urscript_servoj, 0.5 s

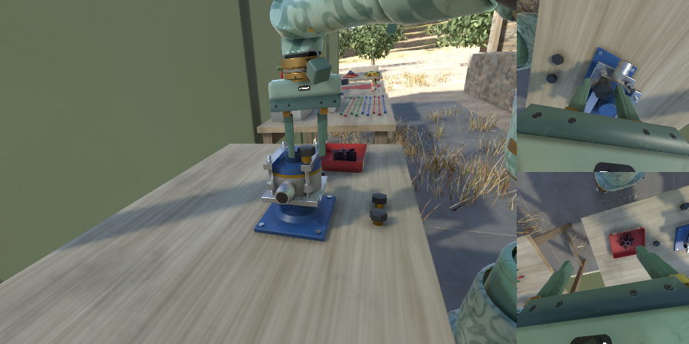R joints 134 53 -97 112 -107 128 -165, 399 -244 369, 0 0 -100, 0 100 0, 110. L joints 94 46 -86 93 -129 111 116, 525 259 166, 0 0 -100, 96 28 0, 41. Torso joints 321. Base. Camera 401 707 309, 42 -83 -36, -91 -41 -11
servoj([2.3353, 0.9272, -1.6859, 1.9526, -1.8743, 2.2424, -2.8860]) # right
rq_move(0) # right
servoj([1.6452, 0.8093, -1.5039, 1.6209, -2.2436, 1.9426, 2.0298]) # left
rq_move(159) # left
set_torso([0.321])
set_base([0.000, 0.000, 0.0000])

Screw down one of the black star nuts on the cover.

servoj([2.3348, 0.9270, -1.6863, 1.9517, -1.8746, 2.2420, -2.8866]) # right
servoj([1.6367, 0.8047, -1.4917, 1.6131, -2.2555, 1.9544, 2.1082]) # left
rq_move(252) # left
set_base([0.000, 0.000, 0.0003])
